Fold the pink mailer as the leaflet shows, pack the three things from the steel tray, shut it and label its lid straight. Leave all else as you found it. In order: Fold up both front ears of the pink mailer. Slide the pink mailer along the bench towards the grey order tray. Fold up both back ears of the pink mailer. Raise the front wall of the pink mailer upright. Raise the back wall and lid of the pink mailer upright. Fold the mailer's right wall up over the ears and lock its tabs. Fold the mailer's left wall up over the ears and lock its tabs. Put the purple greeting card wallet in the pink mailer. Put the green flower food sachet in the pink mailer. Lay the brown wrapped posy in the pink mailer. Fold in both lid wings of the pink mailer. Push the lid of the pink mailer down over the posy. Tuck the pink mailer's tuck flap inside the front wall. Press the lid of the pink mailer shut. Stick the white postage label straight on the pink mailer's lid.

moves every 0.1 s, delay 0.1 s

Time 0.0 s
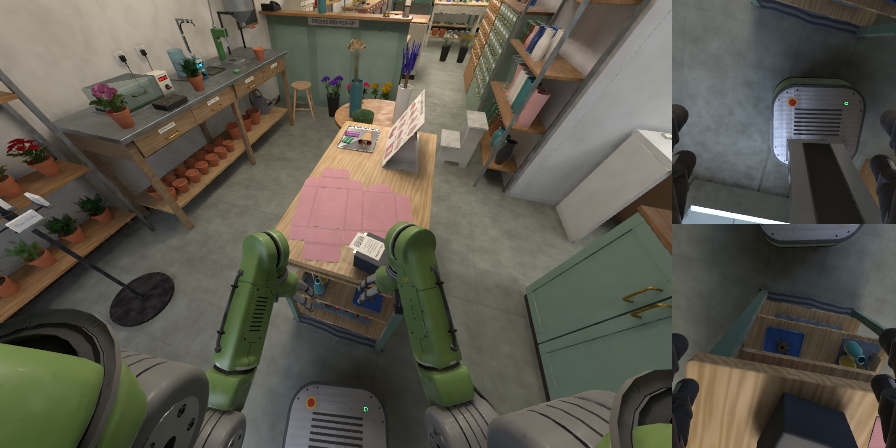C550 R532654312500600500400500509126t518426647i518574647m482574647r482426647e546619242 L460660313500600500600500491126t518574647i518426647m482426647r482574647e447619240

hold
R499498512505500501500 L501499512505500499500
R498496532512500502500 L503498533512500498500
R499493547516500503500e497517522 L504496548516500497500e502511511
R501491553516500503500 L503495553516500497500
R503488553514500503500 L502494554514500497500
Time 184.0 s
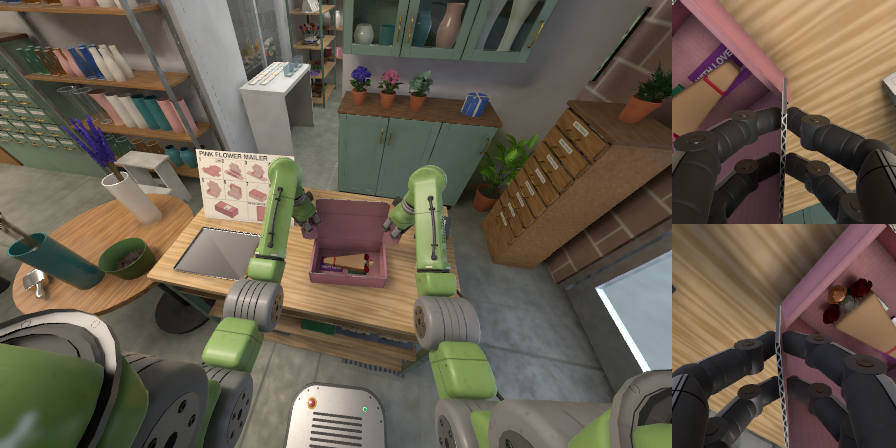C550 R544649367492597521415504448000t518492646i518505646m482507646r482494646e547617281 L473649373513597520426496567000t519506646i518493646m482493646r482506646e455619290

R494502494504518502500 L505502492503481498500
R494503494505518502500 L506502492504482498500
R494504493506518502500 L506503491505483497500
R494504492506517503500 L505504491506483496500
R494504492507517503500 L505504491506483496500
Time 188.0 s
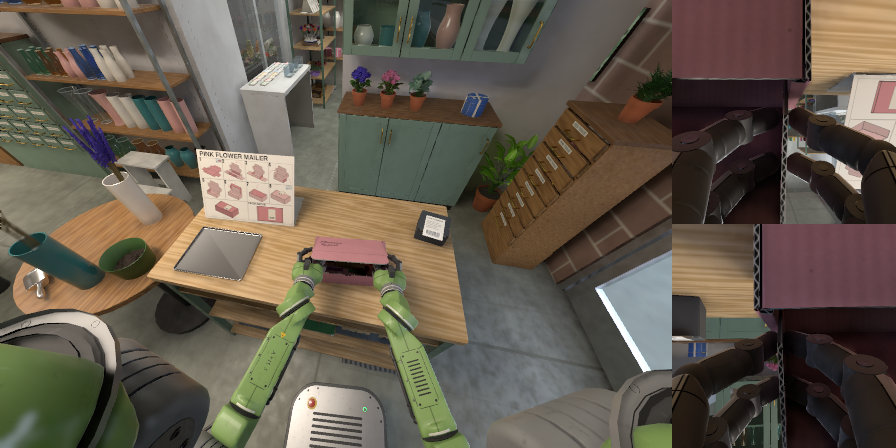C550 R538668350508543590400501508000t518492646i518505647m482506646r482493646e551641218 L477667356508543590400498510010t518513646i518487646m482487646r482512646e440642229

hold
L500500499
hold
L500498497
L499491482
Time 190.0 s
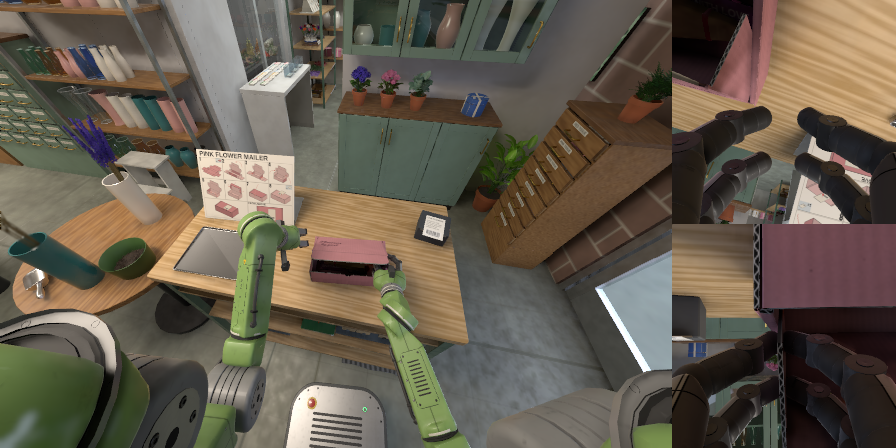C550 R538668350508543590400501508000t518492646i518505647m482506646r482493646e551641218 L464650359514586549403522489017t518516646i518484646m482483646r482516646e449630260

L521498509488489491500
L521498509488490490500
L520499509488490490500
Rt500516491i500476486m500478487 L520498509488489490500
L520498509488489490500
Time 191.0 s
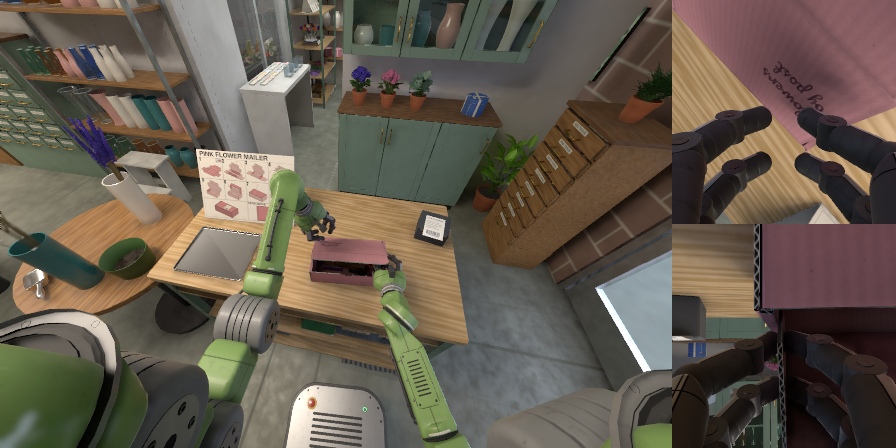C550 R537668349508543590400501508000t518492646i518505647m482506646r482493646e551641218 L486650367531593518426535442017t518516646i518484646m482483646r482516646e454615284

L513510491499499498500
L512510490
L507507493
hold
hold
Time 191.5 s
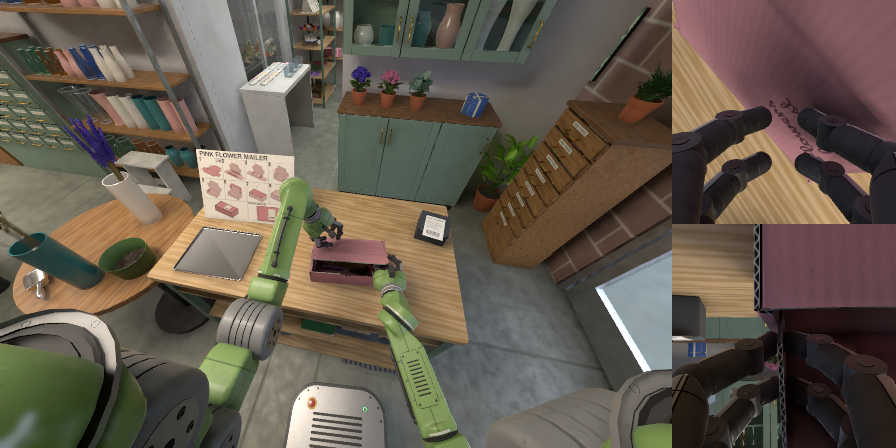C550 R537668350508543590400501508000t518492646i518505647m482506646r482493646e551641218 L491655364533593517428536441017t518516646i518484646m482483646r482516646e455617281

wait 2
R500500500t500512494i500482490m500483491r500518491
R501500501t500504498i500493497m500494497r500507497
Rt500499500i500501500m500501500r500499500
R501500501t500499500i500501500m500501500r500499500
Rt500498500i500501500m500501500r500498500
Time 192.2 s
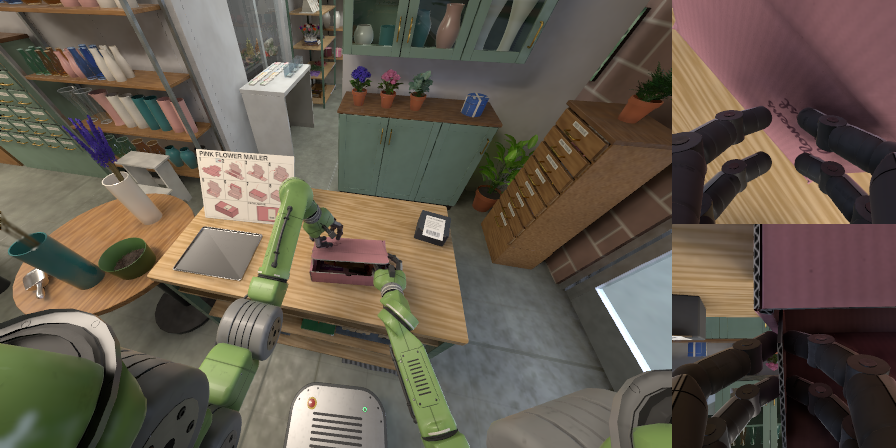C550 R538668350508543590400501508001t518490646i518507647m482508647r482491647e551641219 L491655365533593517428536441017t518516646i518484646m482483646r482516646e455617281

R500499501t500498500i500502500m500502500r500498500
R500499501t500494500i500507500m500507500r500494500
R501499501500499500500t500494500i500510499m500508500r500493500
Rt500496501i500508500 Lr500500501
Rt500499500i500504500m500503500r500497500 Lt500501501
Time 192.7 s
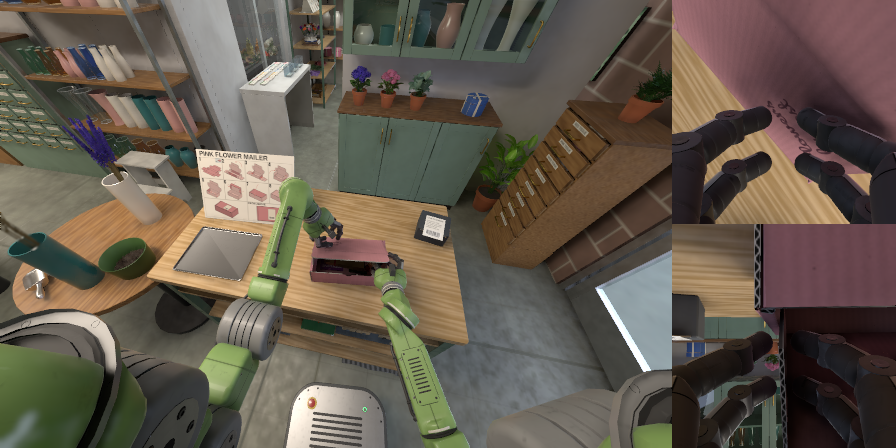C550 R538668351507543590400501507015t518484646i518516647m482515647r482484647e551641219 L491654364533593517427536441016t518516646i518484646m482483646r482516646e455617281

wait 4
R499499499
R499499498
Lt500502501
hold
hold
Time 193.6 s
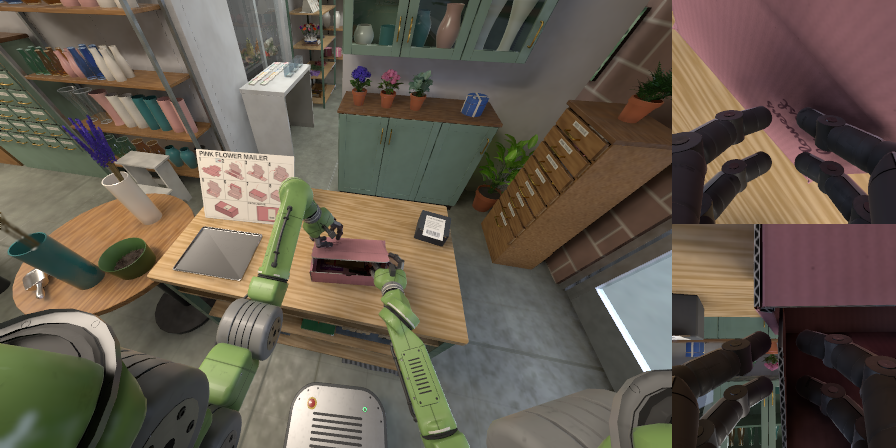C550 R538667350507543590400501507016t518484646i518517647m482516647r482483647e551641219 L491654364533593517427536441016t518516647i518484646m482483646r482516647e455617281

R499492484
R498484470
R500483465499501499500
R503485469497502499500 Lt500503501
R512491480493504499500
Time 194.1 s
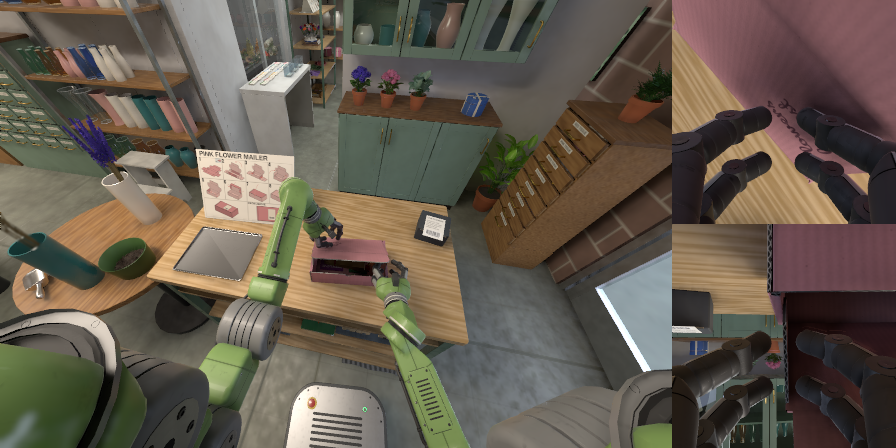C550 R538661337508545589400502508016t518484646i518517647m482516647r482483647e556636208 L491654364533593517428536441017t518516647i518484646m482483646r482516647e455617281

R522496491490507498500
R527500496487508497500
R526501496487508498500 L499501499t501502500
R516499496491510503500 L499505495
R506498496495512508500 L499510490
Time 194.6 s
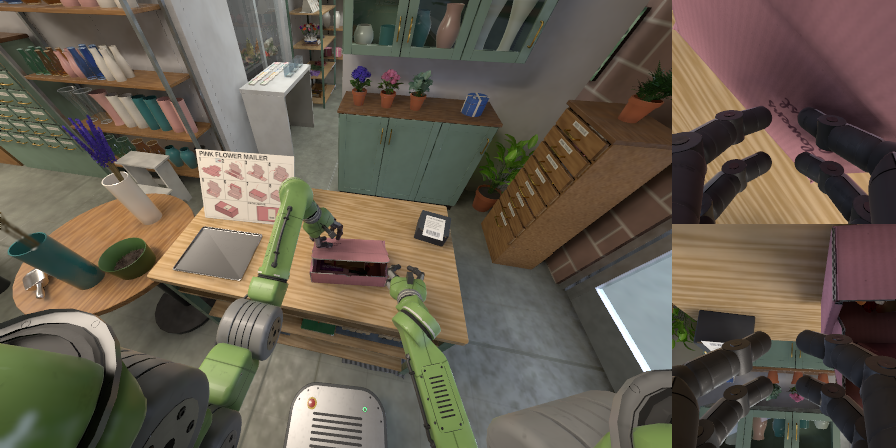C550 R550661334521561576403506522016t518484646i518517647m482516647r482483647e551634211 L491655364533593517428536441016t519516646i518484646m482483646r482516647e455618280

R501497496497513510500 L499513487
R500497495497513510500 L500513488t500503501
R500497496497513510500 L500514490
R500498497497513510500 L499516491
R500498497497513511500 L499517491
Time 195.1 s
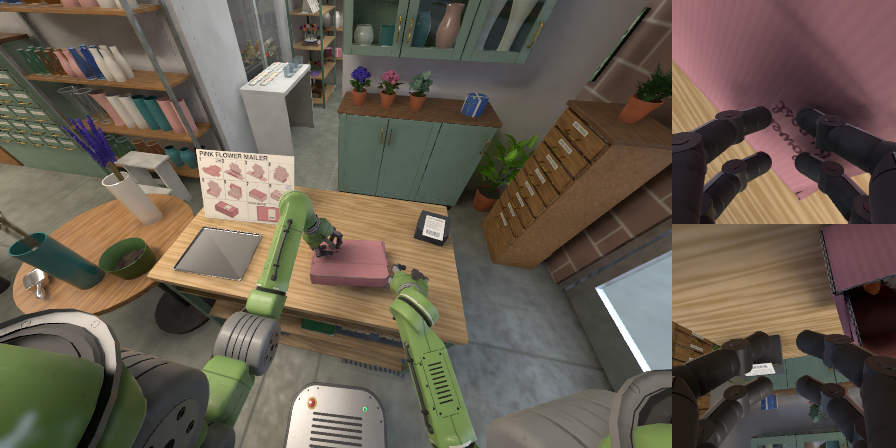C550 R551660332525570567411490545016t518484646i518516647m482516647r482483647e551634217 L490662359533593517428536441015t519515646i518484646m482483646r482516647e454622275

R500497497498513511500 L499516492t499505502
R501497496498513510500 L499515494
R501498495497512510500 L499514495
R500497496497512510500 L500512496t500505502
R500498496497513510500 L500511497
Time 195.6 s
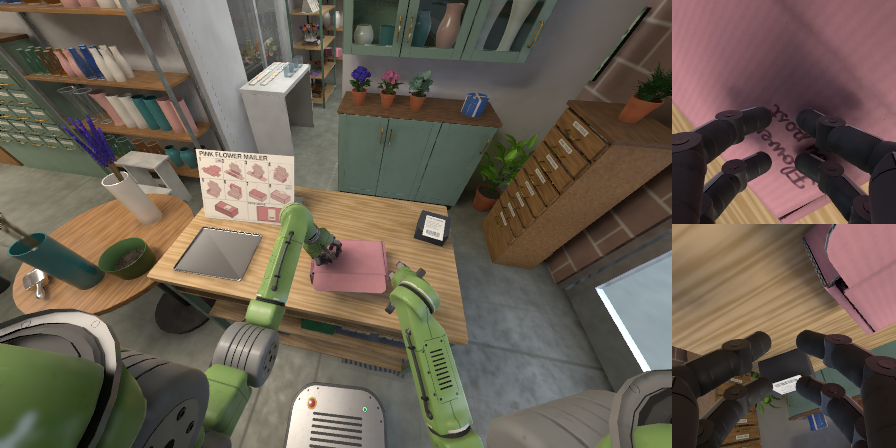C550 R551659330525578557428476565016t518484646i518516647m482516647r482483647e549633222 L490670356533593517428536441017t518516647i518484646m482483646r482516647e454625272

R501498496497513510500 L499511498r500501500
R499498496498513511500 L499511498
R489500498497512511500 L500511499r500503501
R479503499496512510500 Lt501506503r500505502
R474504500496512510500 Lt501508503r500507502
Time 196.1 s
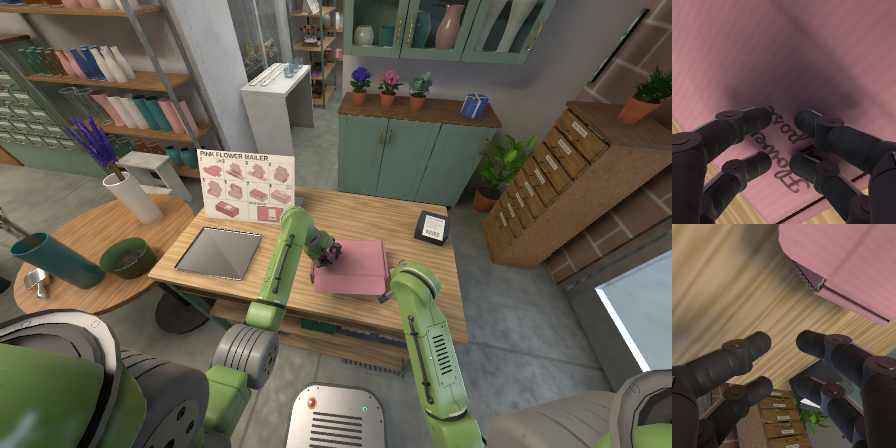C550 R547660329522586547451468581016t518484646i518516647m482516647r482483647e549631229 L490671357533593518427536442014t518514645i518484646m482483646r482512645e454626272

R473505501496512510500 Lr500508502
R473504501496512511500e497498515 Lt501509504r500509503
R473504500497512511500e496498515 Lr500509503
R473504500496513511500 Lt500509504r500510503
R473504499496512511500 Lt500509504r500510503
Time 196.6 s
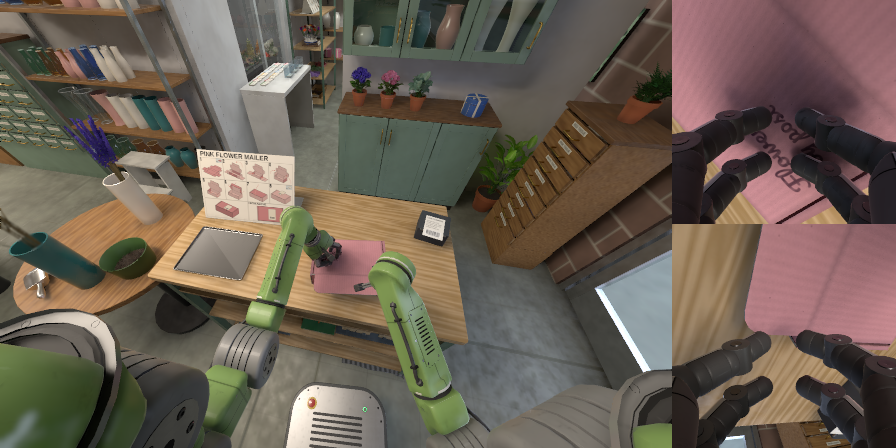C550 R532662328515592537478467592016t518484646i518516647m482516647r482483647e547629236 L490671357533593517427536442015t519515646i518484646m482483646r482514645e454626272

R473504499496512511500 Lt500510503r500510503
R473505500496512511500 Lt500510504r500511504
R473505500497512511500
R475504500497512510500 Lt500510504r500511504
R485502500498507506500 Lr500511503
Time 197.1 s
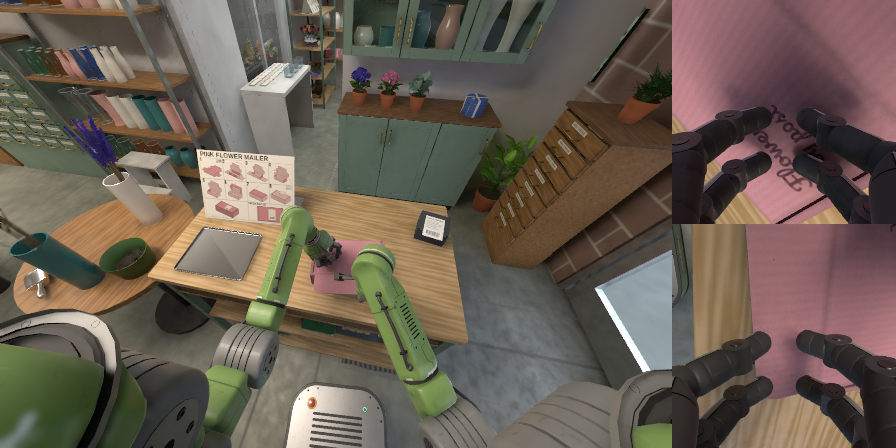C550 R516665327504596528506471596016t518484646i518516647m482516647r482483647e545626242 L490671357533593518427537442016t519516646i518484646m482483646r482515646e454626272

Lr500512503
Lt500510503
hold
Lr500513503
Lr500513504
R500501502
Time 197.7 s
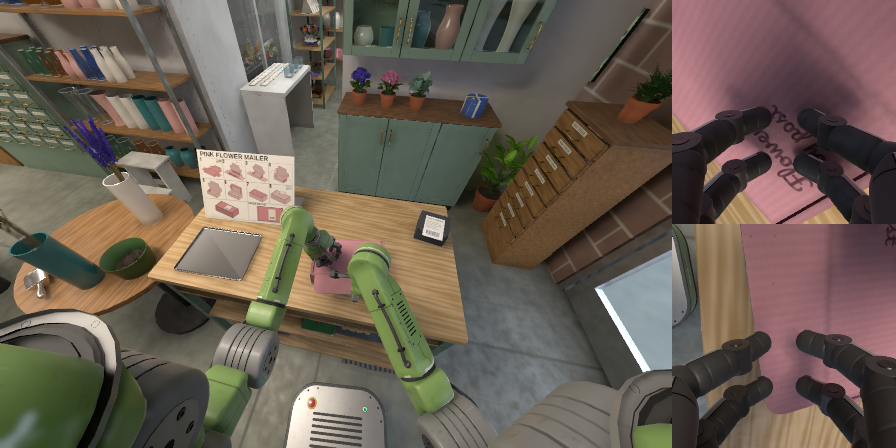C550 R515665327503596528508472596016t518484646i518516647m482516647r482483647e545626242 L490671357533593518427537442017t519516646i518484646m482483646r482515646e454626272

R500501503 Lr500513504
hold
Lr500514504
hold
Lt500509503
R501504499
R503512497500498500500 Lt500508503
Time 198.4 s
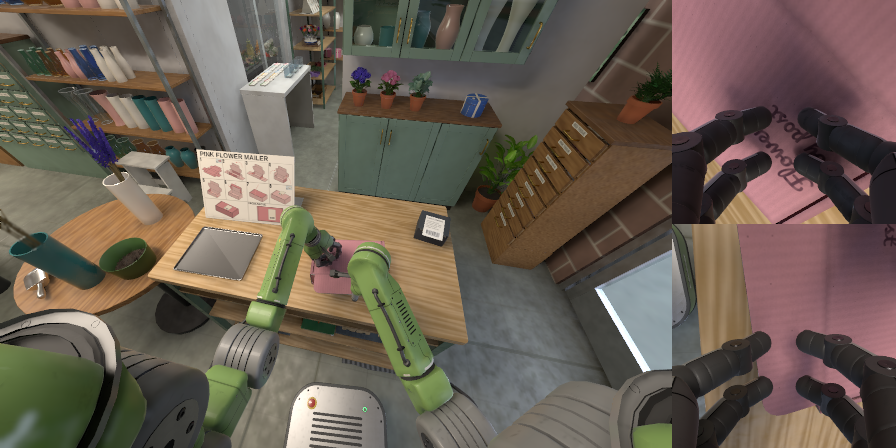C550 R515666327503596528508472596016t518484646i518516647m482516647r482483647e545626242 L490671357533593518427537442017t519517646i518484646m482483646r482515646e454626272

R504518495500497500500 Lr500515504
R503520496500497500500 Lr500515505
R502521497501498500500
R501521500 Lr500516505
R501522502502500500500
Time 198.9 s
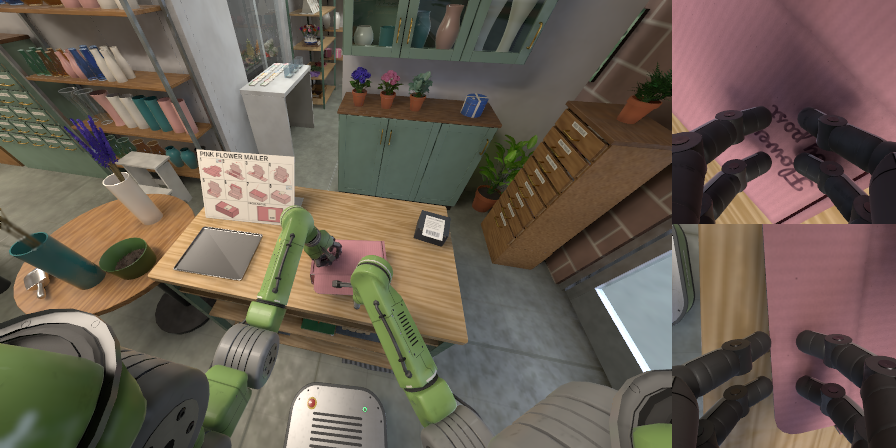C550 R516675325501596529504471595017t518484646i518517646m482516646r482483647e547630238 L490671357532593518427537442017t519516646i518484646m482483646r482515646e454626272

R501524505503500500500 Lt500507503
R501522506
R501514504500500499500
Rm500501501 Lr500518505
R501505501500500500500 Lr500518504
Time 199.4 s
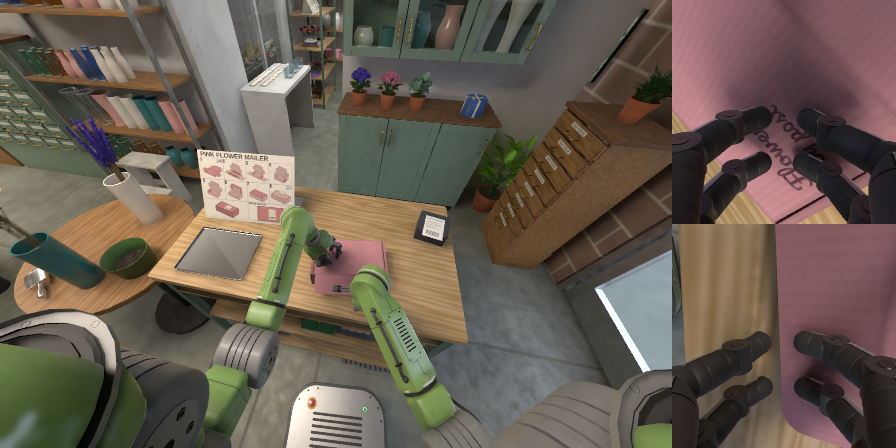C550 R517682327502594533504467594014t518484646i518515646m482515646r482483647e547632237 L490671357532593518427537442016t519516646i518484646m482483646r482515647e454626273

Ri500503502m500503502
Lr500519504
R499502497500500500500m500504502
R498498487502500500500i500504502
R496493479504500500500 Lr500520504
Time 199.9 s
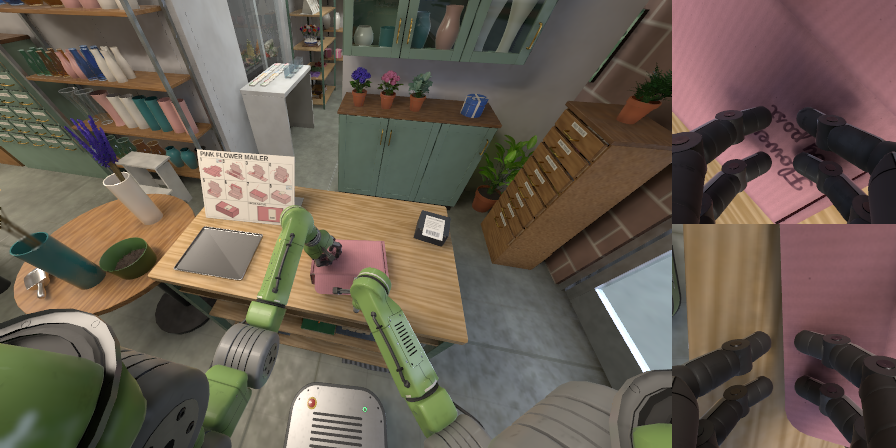C550 R516681324501593535504465593016t518484646i518516647m482517647r482483647e549632233 L490671357533593518427537442016t519516647i518484646m482483646r482515646e454626272

R495491476505500499500m500503501 Lt499507502
R496491480505500500500m500501500 L500508498499499500500
R496493488504500500500m500499500 L500498495499497500500r500520504
R497494495503500500500i500499499m500498499 L500487495498495500500e500498496
R497495496502500500500i500498499e504503498 L500476499498493499500t500501500e501493502
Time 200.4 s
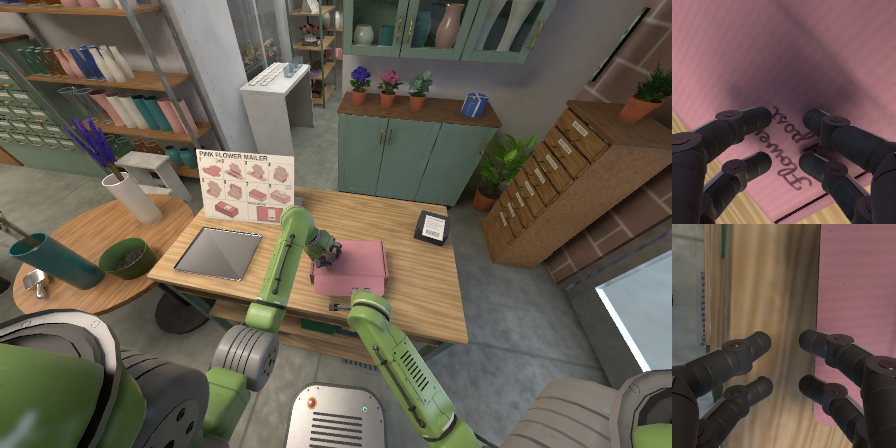C550 R514676315502590543504457590018t518484646i518518648m482518647r482483647e555630224 L490668355531593518429535439023t518522648i518484646m482483646r482528650e453625270

R496495495502500500500e504505498 L501470507497490497500t501496498r500502500e502487510
R496495494503500500500e504504498 L503470514496486496500t501495498r500491498e504483519
R497495495503500500500e505502498 L506476524495483496500t501496499r500485497e506483526
R497495497503500500500e504500499 L510490533494483495500r500487497e507486531
R498496497503500500500e504499499 L513500538495483494500e508489534
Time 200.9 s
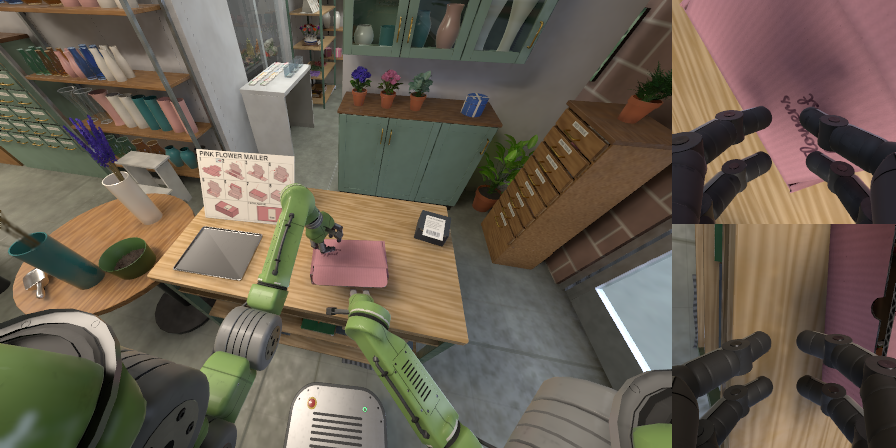C550 R513674313502588548504452588016t518484646i518517647m482517647r482483647e558631223 L493656366533593518450534420018t519517647i518484646m482483646r482521648e456617282

R497496497503500500500e504500499 L514504540496483494500r500496499e508490533
R496495497502500500500e502500500 L514505540496483494500e508490533
R496494497502500500500 L515505539496483494500
R496494498502500500500 L514507538496483494500
R496495498503500500500 L514509536497484494500
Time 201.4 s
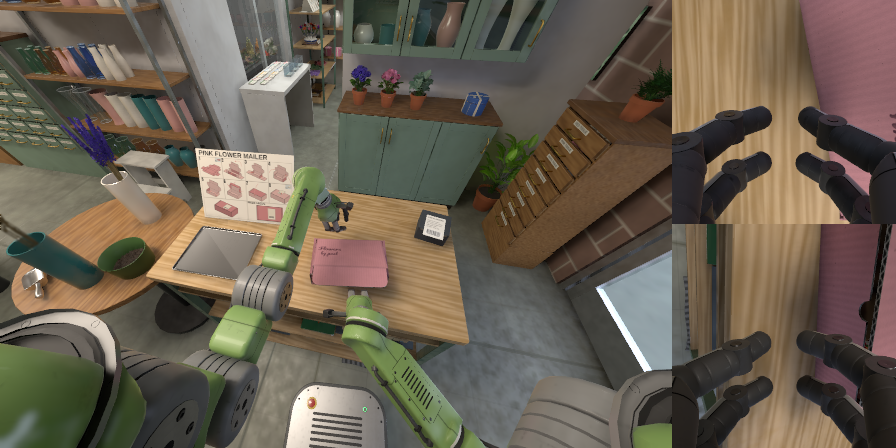C550 R511670312502586551504449586016t518484646i518517647m482517647r482483647e560630222 L501658387537591520482528406017t519517647i518484646m482483646r482517647e461609300

R496494499 L512514530498487495500
R496494499502500499500 L510522520499492497500
R496494499502500500500 L508530510500496499500
R496494499502500500500 L507535504
R495494500502500500500 L506535500
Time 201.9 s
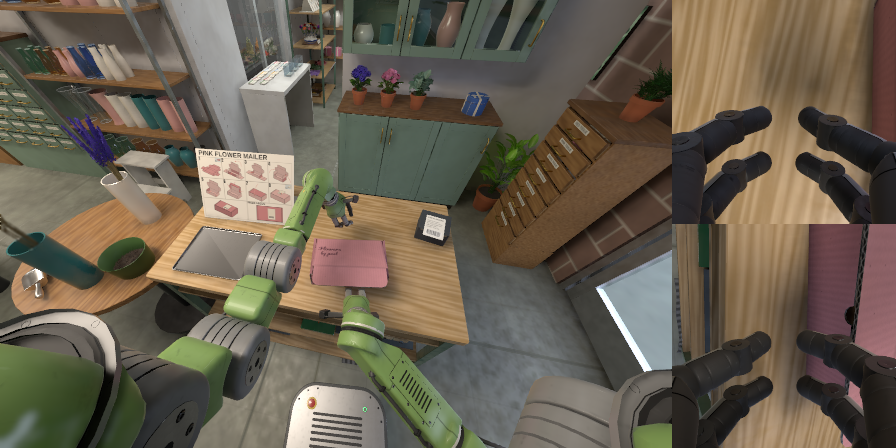C550 R509667312502584555504445583016t518484646i518517647m482517647r482483647e560630223 L506671398538590522496525403017t519517647i518484646m482483646r482517647e464607309

R495494501 L504531497
R495494501501500500500 L502523494
R495493501502500500500 L501514491
R496494501 L500508490
hold
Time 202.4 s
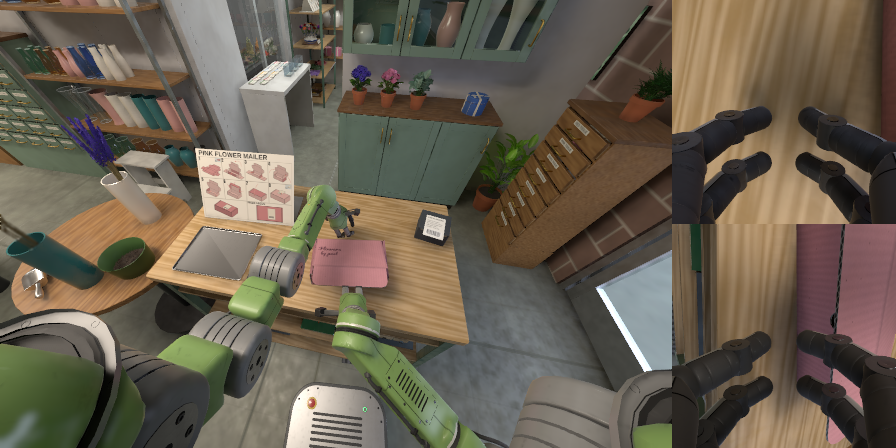C550 R506664313502582557504443582016t518484646i518517647m482517647r482483647e559630225 L508682395538590522496526403017t519517647i518484646m482483646r482517647e464612307

R499499499
hold
L499500499
hold
hold
R499499497
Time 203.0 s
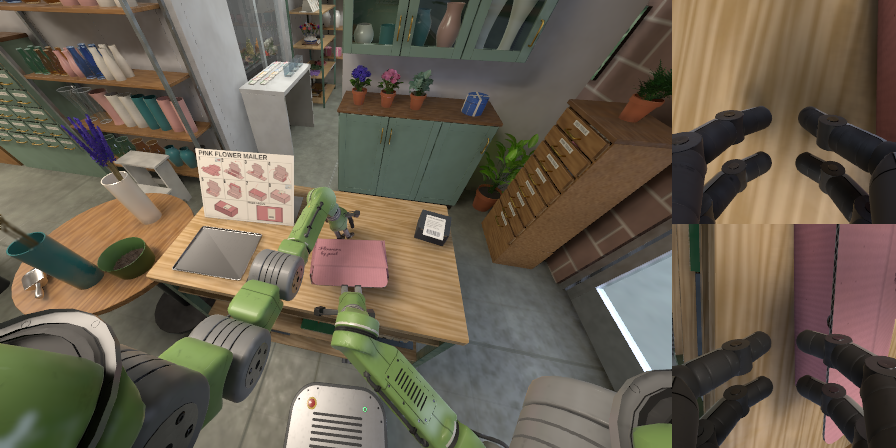C550 R506663313502582557504443582016t518484646i518517647m482517647r482483647e559630225 L508683395538590523496526404017t519517647i518484646m482483646r482517647e464612307

L500500499
hold
hold
hold
R500505508 L499499499
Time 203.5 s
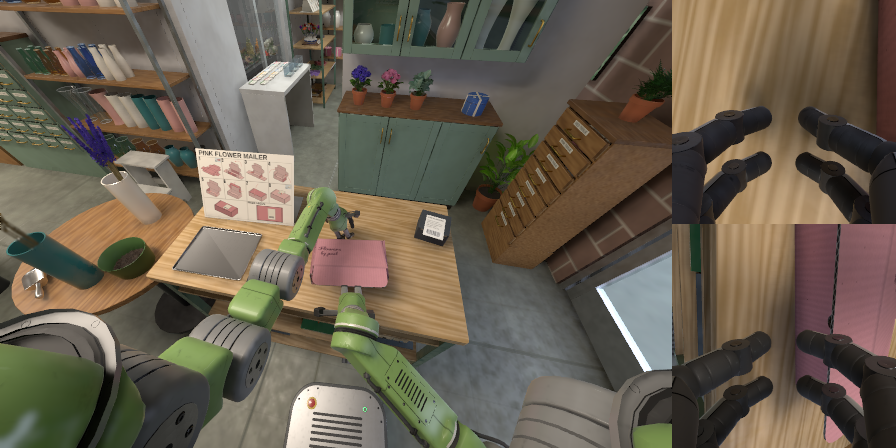C550 R506663313502582557504443582016t518484646i518517647m482517647r482483647e559630225 L508683395538590523496526404017t519517647i518484646m482483646r482517647e464612307

R501510516
R502508517
R501503516
R500503516
R501505517
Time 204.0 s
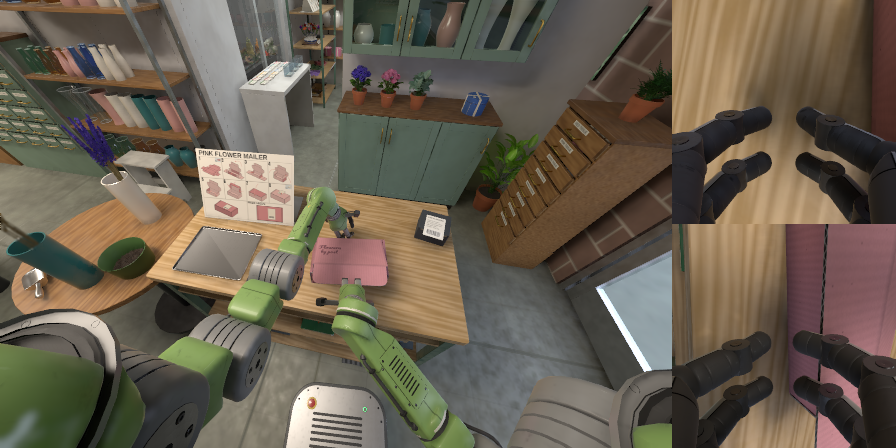C550 R507667322502582557503443582012t518484646i518512645m482512645r482483647e554632228 L508682395538590523496526404015t519514646i518484646m482483646r482517647e464612308

R501506518i500505502m500505502
R500506519i500508502m500507502
R500505520i500509503m500509503 Lt499504501
R500505519i500510503m500509503 Lt499505501
R501506518m500509503
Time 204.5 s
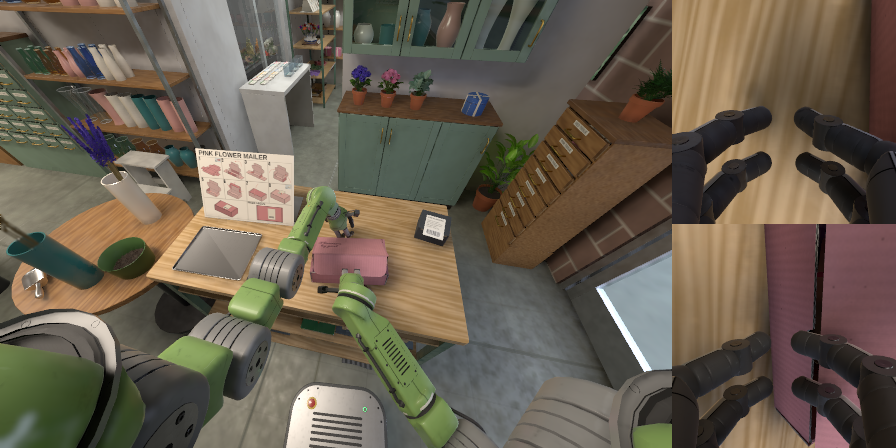C550 R507670331502582557504443582014t518484646i518515646m482515646r482483647e549634233 L508682395538590522496526403015t518515647i518484646m482483646r482517647e464612308

R501506517i500508502 Lt500505500
R500507510i500506501
R500508503
R500510500
R500510499i500502500m500502500
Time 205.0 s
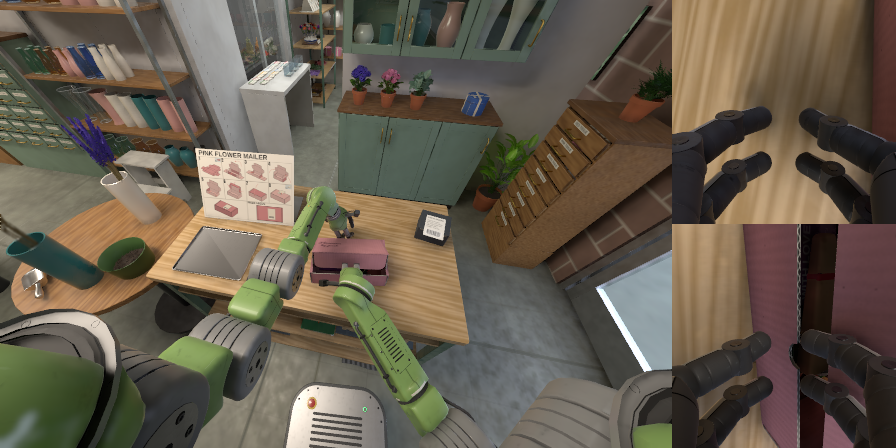C550 R507675336502582557504443582020t518484646i518520647m482520648r482483647e547635236 L508682395538590522496526403018t518517646i518484646m482483646r482517647e464612307

R500506499i500501500m500501500
Ri500499500m500499500
Ri500498500m500497499
Ri500497500m500496499 Lt501502501
Ri500496500m500496499 L500497498t501501501
Ri500496499m500495499 L499482503
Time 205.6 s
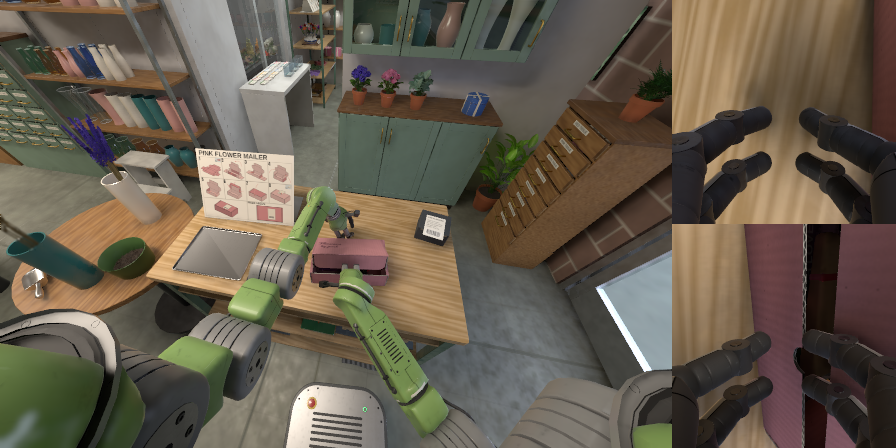C550 R507675336502581558504442581020t518484646i518520647m482520647r482483647e547635236 L508682395538590522496526403018t519518647i518484646m482483646r482517647e464612308

Ri500495499m500495499 L498466507500500500500
Ri500495499m500494499 L494459500498500501500t500499499
Ri500495499 L489460488495500502500t499498499
Ri500495499m500494499 L484462477493500504500
Ri500495499 L482464469492499504500
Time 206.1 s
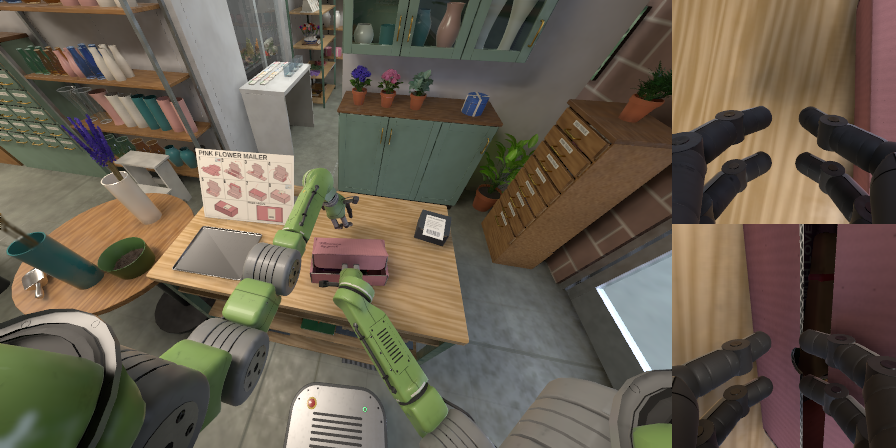C550 R507675337502581558504442581018t518484646i518518647m482518647r482483647e547635236 L503662392535592518495520402017t518517646i518484646m482483646r482517647e463605306

Ri500495499m500494499 L481471462493499504500
Ri500495499m500494499 L480477458494500503500
Rm500494498 L480485455
Ri500495499m500494498 L481491456
Rm500494498 L487501463
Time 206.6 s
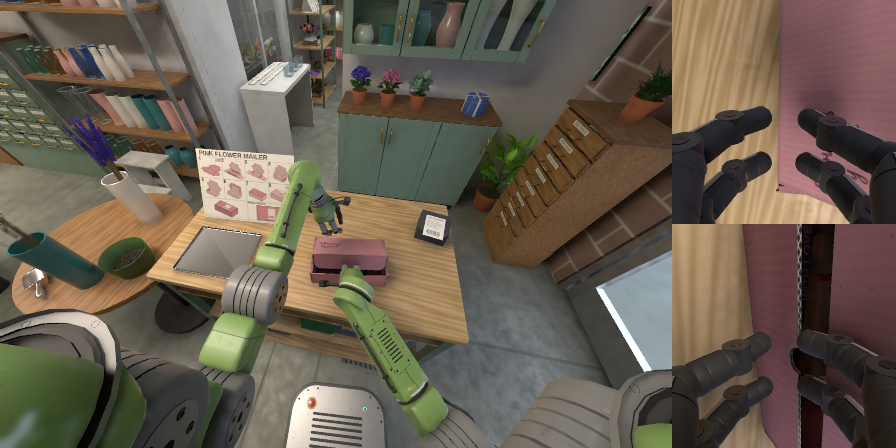C550 R507675337502581558504442581017t518484646i518517647m482517647r482483647e547635236 L493651370532594512496514401017t518517646i518484646m482483646r482517647e457606289

L493508473
L497514481
Re500499501 L498516485e498515488
Re500498500 L499516487e498518490
Ri500496499e500498500 L499516488e499514491
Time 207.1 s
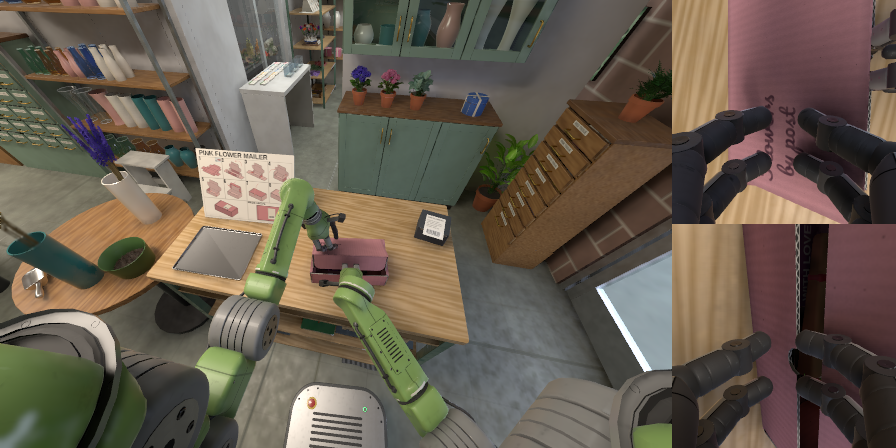C550 R507674337502581558504442581016t518484646i518516647m482516646r482483647e547634236 L491657360531594511496513401017t518517646i518484646m482483646r482513645e455612279

L499511492
Ri500497499 Lr500506502
Lr500508503
Ri500498499 Lr500510503
R500504498m500497500 Lr500511504
R500499497i500499500 Lr500512504
